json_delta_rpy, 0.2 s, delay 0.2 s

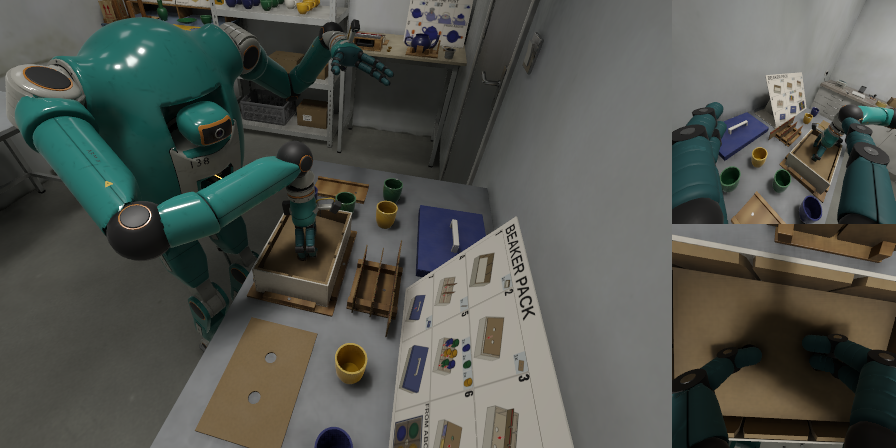R 441 2 55, 14 2 -99, 51 -86 6, 43, tips 0 -31 130, 12 25 129, -12 34 131. L 367 324 359, 80 -58 -14, -55 -81 20, 126, tips 0 75 145, 12 -74 147, -12 -74 147. Base. Camera 792 -452 645, -39 63 -67, 83 55 3

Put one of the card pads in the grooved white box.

{"right": {"position": {"x": -0.4, "y": 0.0, "z": -14.4}, "rotation": {"roll": 0.8, "pitch": -2.2, "yaw": -0.1}, "grip": 0.23}}
